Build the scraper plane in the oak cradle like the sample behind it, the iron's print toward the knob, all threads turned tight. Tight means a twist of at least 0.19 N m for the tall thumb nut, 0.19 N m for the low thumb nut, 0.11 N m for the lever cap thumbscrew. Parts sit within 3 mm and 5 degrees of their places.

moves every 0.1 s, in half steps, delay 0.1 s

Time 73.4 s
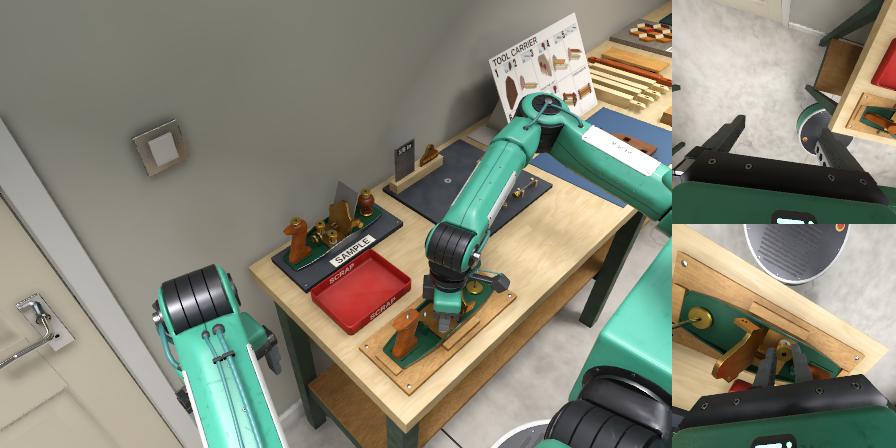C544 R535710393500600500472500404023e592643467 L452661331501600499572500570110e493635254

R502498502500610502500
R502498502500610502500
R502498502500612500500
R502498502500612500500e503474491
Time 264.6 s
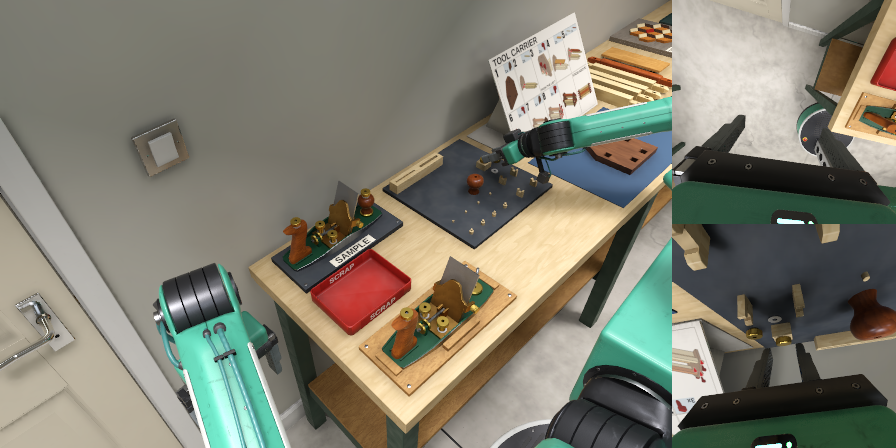C544 R586708529450563560424501435035e705654486 L453661332501600499572500570110e493635254

R490512512
R493508507
hold
hold
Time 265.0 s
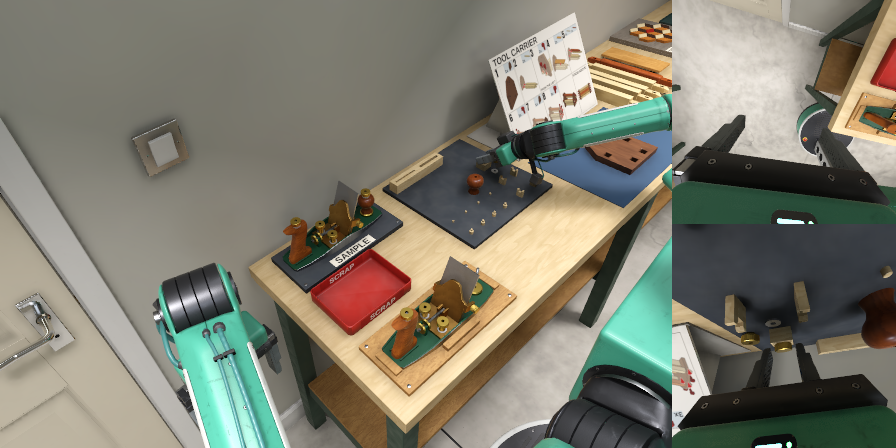C544 R584712532450563559424501434035e702654487 L453661332501600499572500570110e493635254

R502498500500500500465
hold
hold
hold
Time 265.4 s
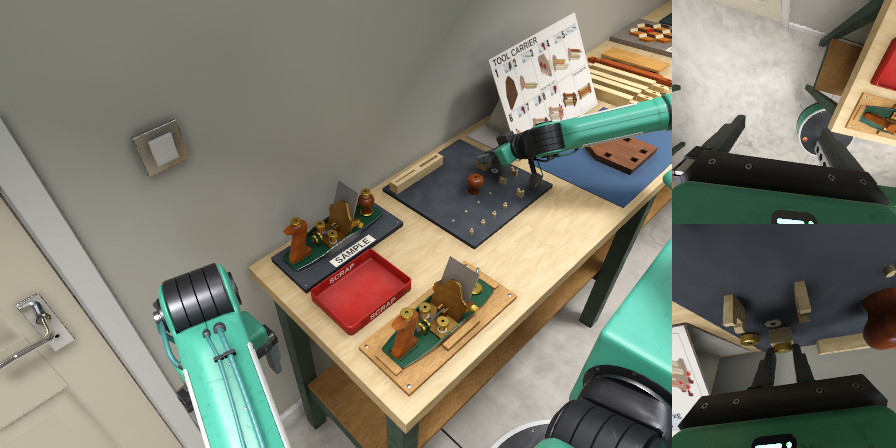C544 R584712532450563559424501434024e702654488 L453661332501600499572500570110e493635254

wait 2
R502486498
R502470498
R501454496498500500500
R500444488496500503500
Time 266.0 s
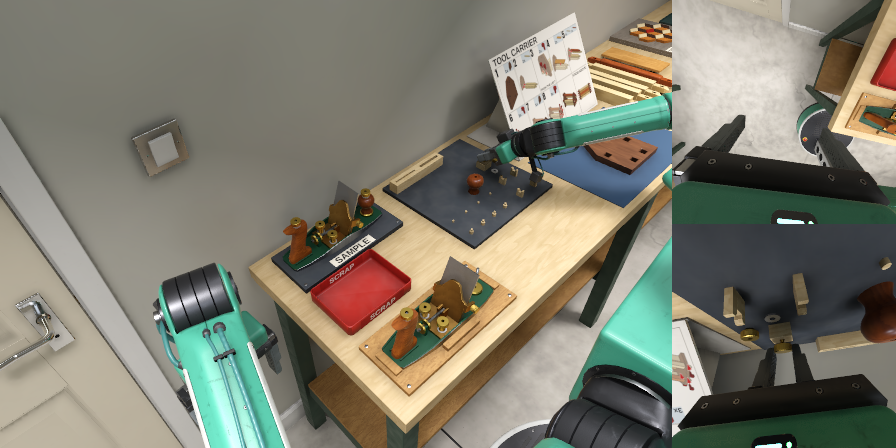C544 R584708532450563559424501435024e703652487 L453661332501600499572500570110e493635254

R491444461489502508500
R482452434480504516500
R478464411463510523500
R474474399449512532500
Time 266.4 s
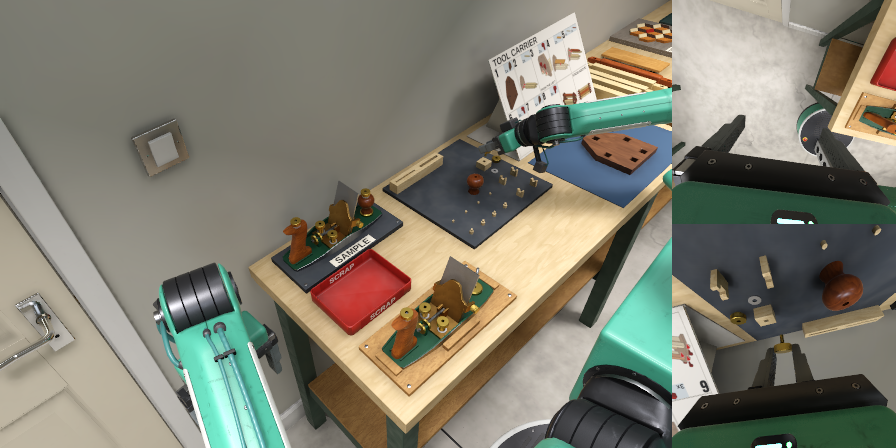C544 R581697522446565553423487437024e704651486 L453661332501600499572500570110e493635254

R473482395439514533500e502496498
R473488395434516530500e498494500
R473490395432516526500e492494501
R473494393431518523500e493502505
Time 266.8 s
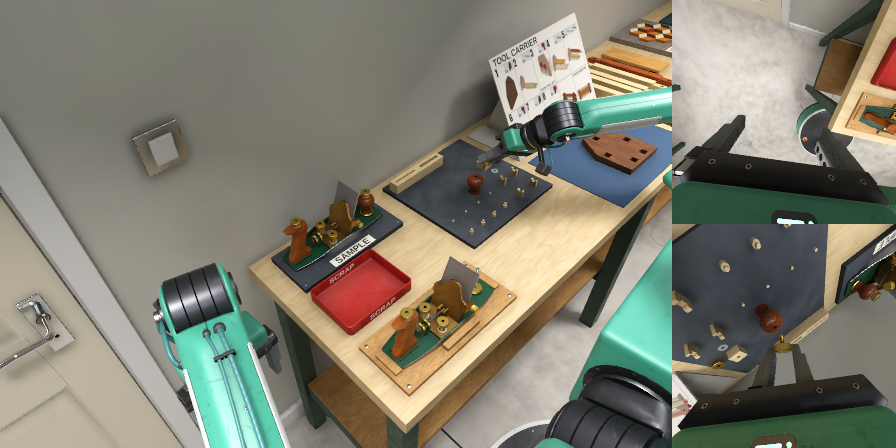C544 R576694502436570532424450458024e705650486 L453661332501600499572500570110e493635254

R473494393430518517500e485502509
R475494393427516513500e483500509
R475492393426516509500e479496510
R475492395428516505500e472496511
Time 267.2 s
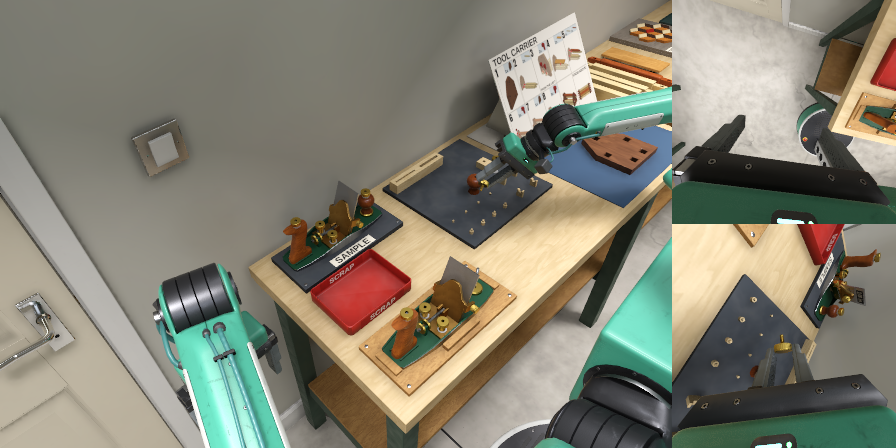C544 R570693479429571503429429501024e702650487 L453661332501600499572500570110e493635254

R477492394427516499500e470498514
R477492394426516495500e462498515
R477492394427514491500e454498516
R477494394428512486500
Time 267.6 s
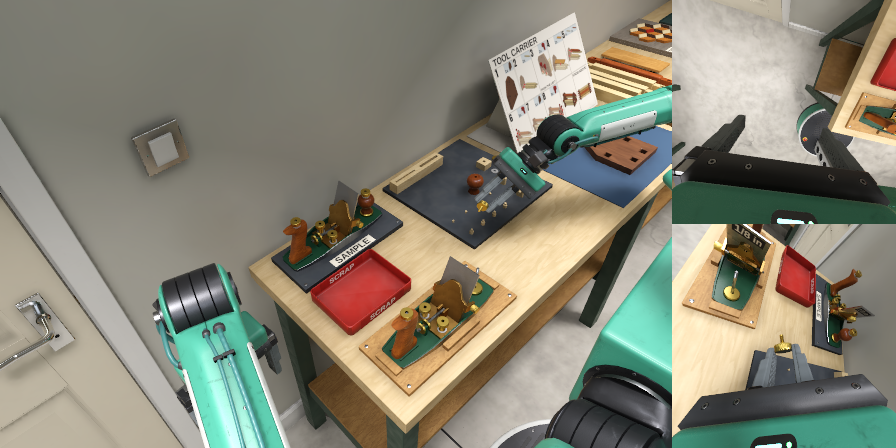C544 R565691456428565475432443546023e696649489 L453661332501600499572500570110e493635254

R477498396430510482500
R475500397431508480500
R474510399444504480500e422508518
R473520407458502483500
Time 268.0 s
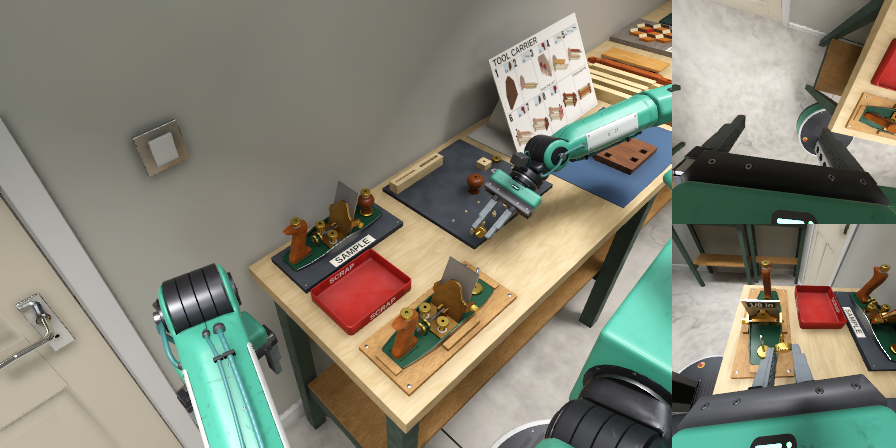C544 R558691431434552446432490573023e679651494 L453661332501600499572500570110e493635254

R473532428474502490500
R477542451489502496500
R483544471
R486538480500500500500
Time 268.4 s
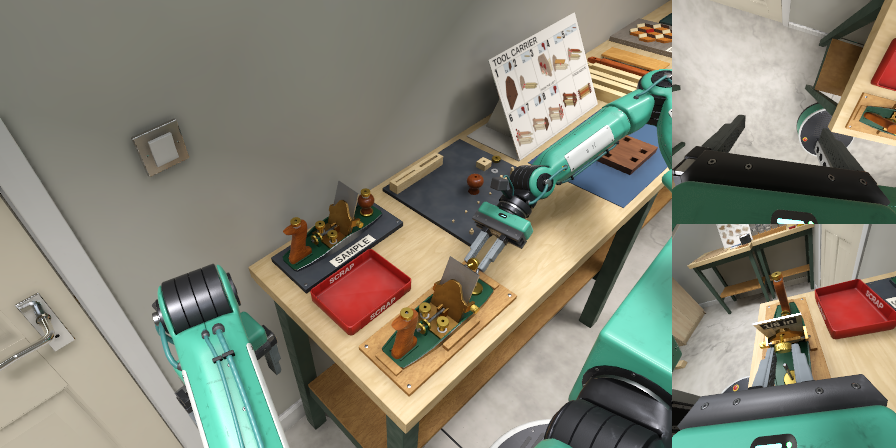C544 R553699416437548438433507574023e665651496 L452661332501600499572500570110e493635254

R490526488
R495516495
hold
R504500499
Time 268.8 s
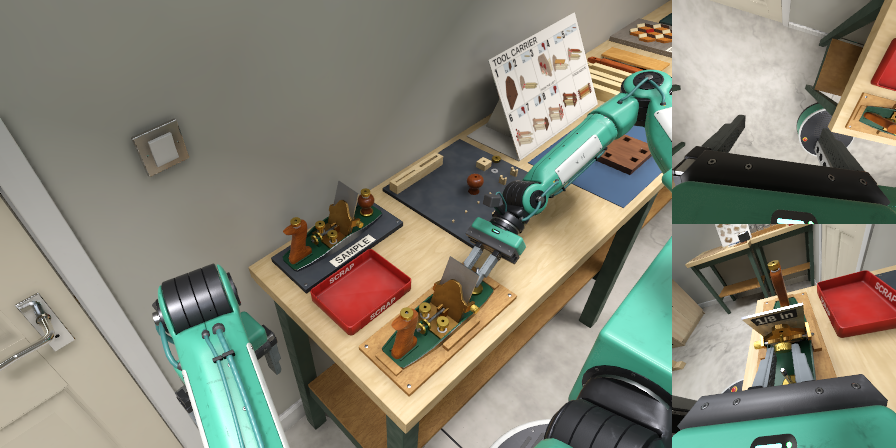C544 R550704414437548438433507574023e660651496 L452661332501600499572500570110e493635254

hold
hold
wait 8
R502496498
hold
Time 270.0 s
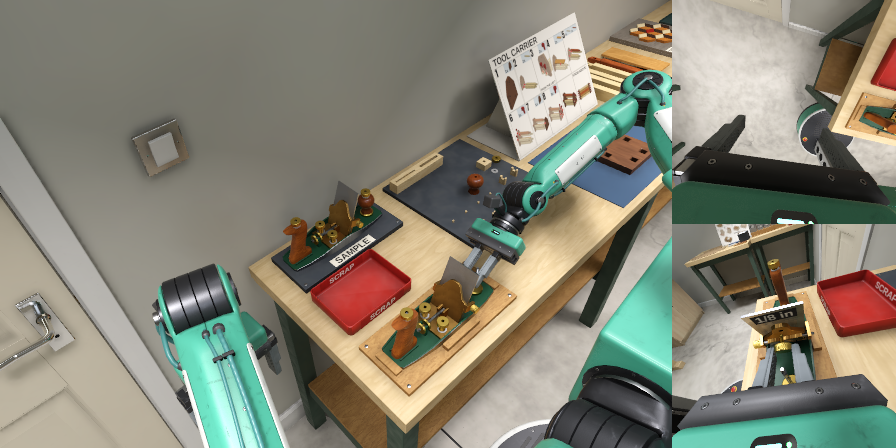C544 R550704414437548438433507574023e660651496 L452661332501600499572500570110e493635254

R499496496
R497496494
R497496494
R497496494
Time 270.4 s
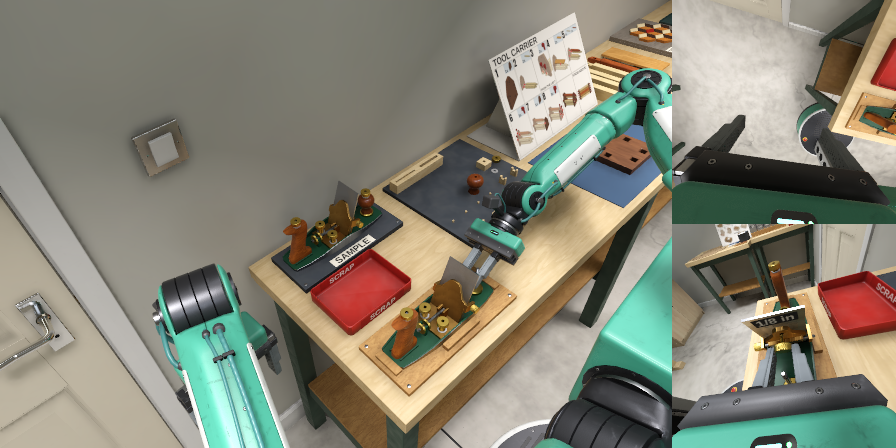C544 R549704413438548438433507574023e659650496 L452661332501600499572500570110e493635254

R499496496
R500496498
hold
hold
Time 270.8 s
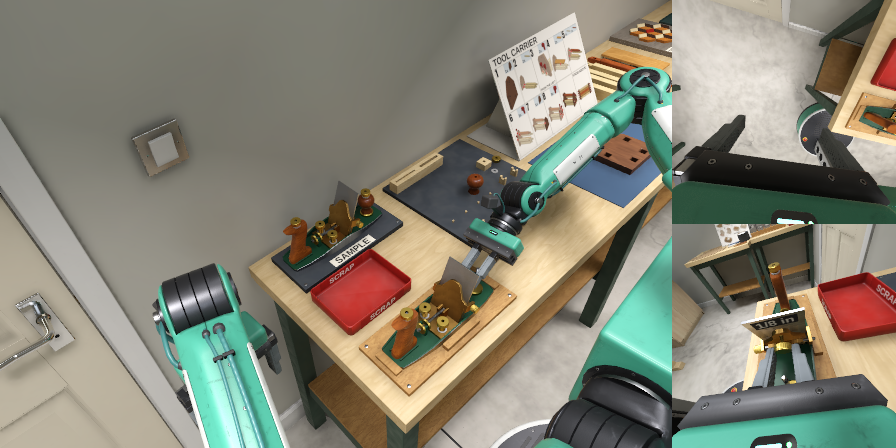C544 R549703413437548438433507574023e658649496 L452661332501600499572500570110e493635254

hold
R504498497490494492500
R504498497480490481500
R504500499469486473500
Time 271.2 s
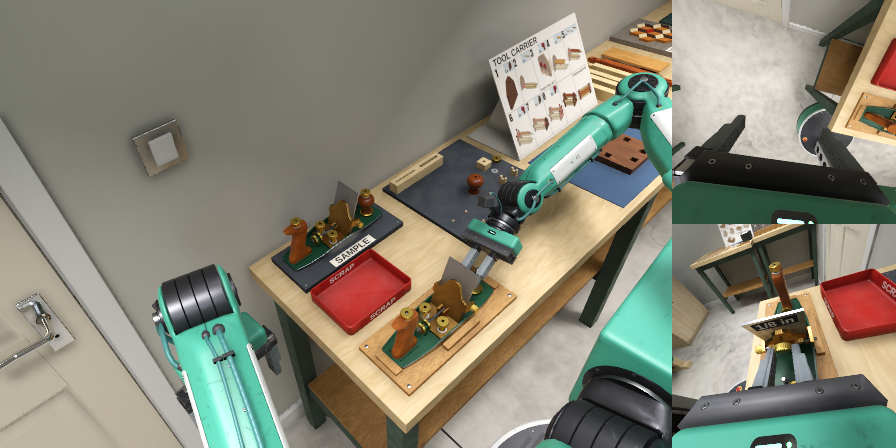C544 R549703412442548434431514571023e658653496 L452661331501600500572500570110e493635254

R504498497462482468500
R504498497457478465500e473570499
R504496497459480465500
R504496497466484471500
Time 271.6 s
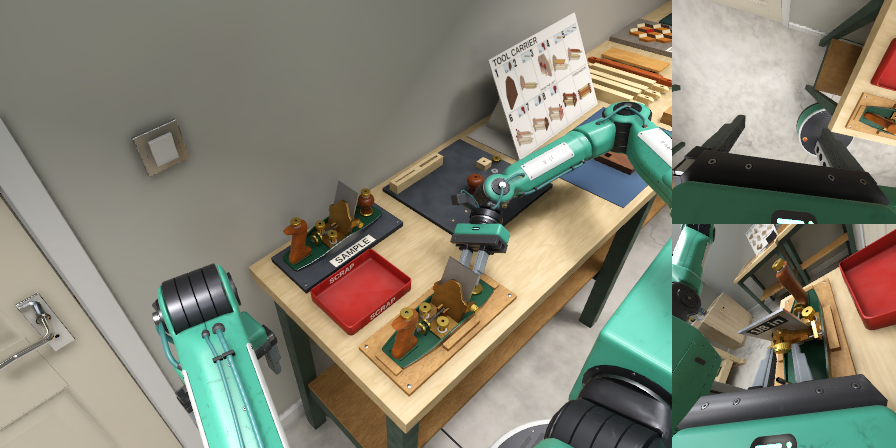C544 R549703412466536413431553549023e654673497 L452661332501600499572500570110e493635254

R504498499474488480500
R504498499486494488500
R502498500495498497511
hold
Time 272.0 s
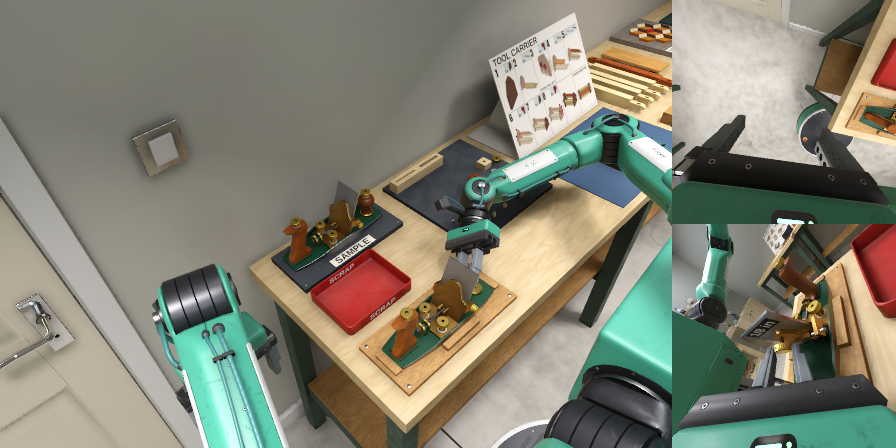C544 R550703412474528407434565538031e651677496 L452661332501600499572500570110e493635254

hold
hold
R504500499504500501500
R502500500519500505500
R502500500539500511500
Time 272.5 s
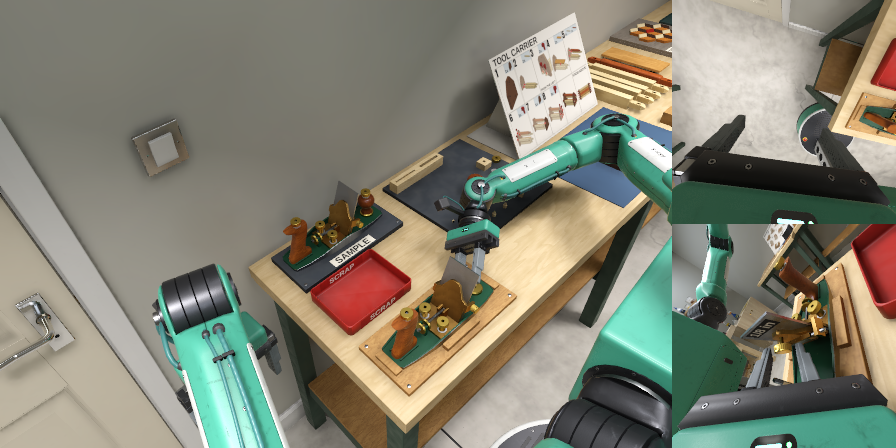C544 R550703412474530408434564539034e650674496 L452661332501600499572500570110e493635254

R500502500562502515500
R500504502578506516500
R501502504582510516500e474346480
R501500504579514512500e462364468
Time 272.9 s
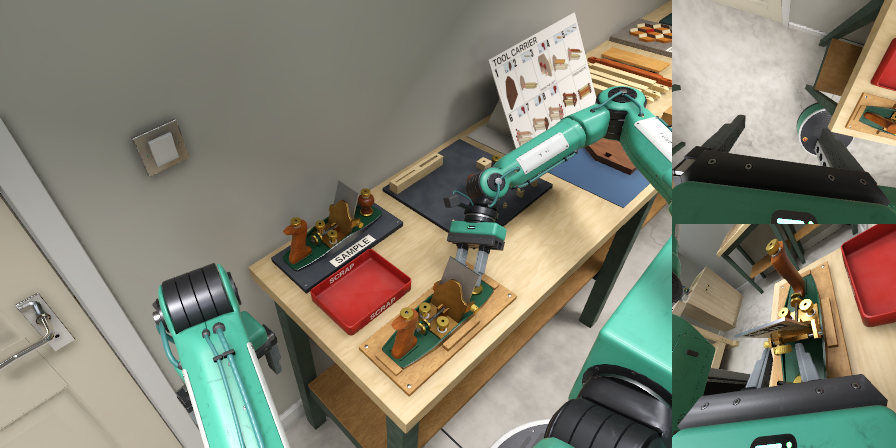C544 R549704412466566433430530565034e647647495 L452661332501600499572500570110e493635254

R499500504579520510500e443348445
R499500506581528510500e420336419
R499498508578532514500
R497496509571534524500
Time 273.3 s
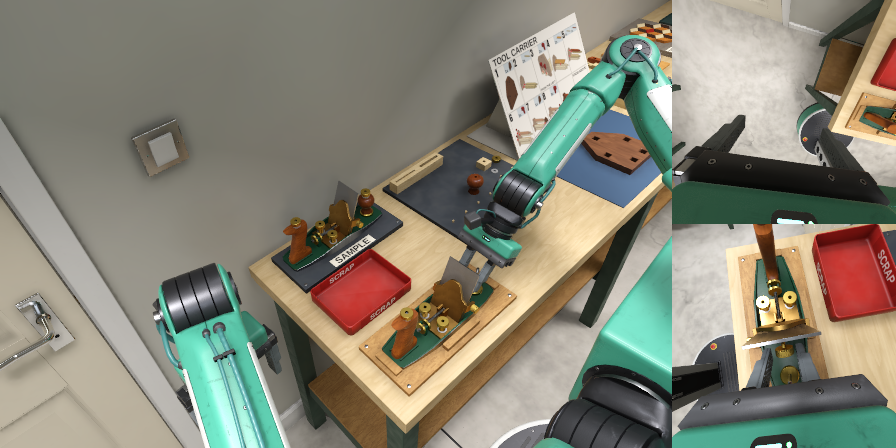C544 R549705413455587479439487578034e636622484 L453661332501600499572500570110e493635254

R497496509563534533500
R499494506554532541500
R499492504544524541500
R500494500534518532500
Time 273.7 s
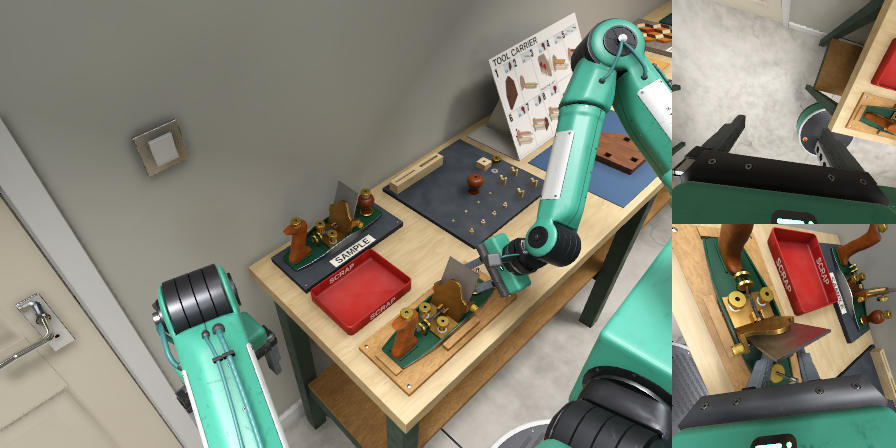C544 R548704414438572531467440572034e613608465 L452661332501600499572500570110e493635254

R502496500522510518500
R504498499507504507466
R504498501
hold
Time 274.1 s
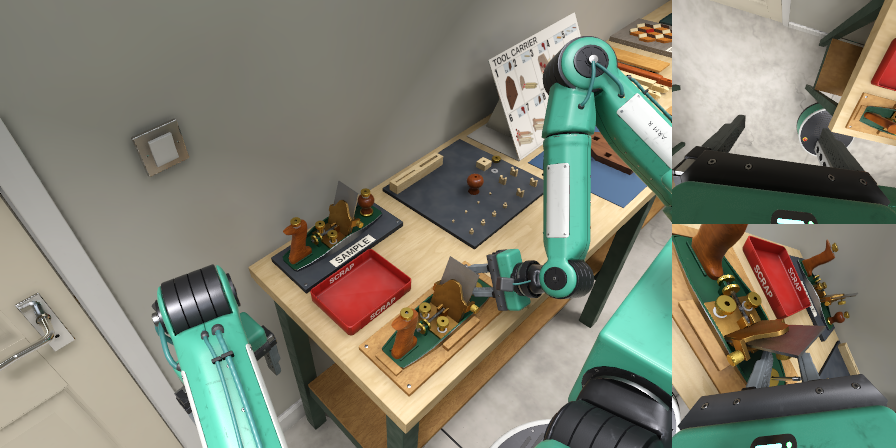C544 R548703414431555547483424563034e600610455 L452661331501600499572500570110e493635254

hold
hold
hold
R502502500490496490500e526494520
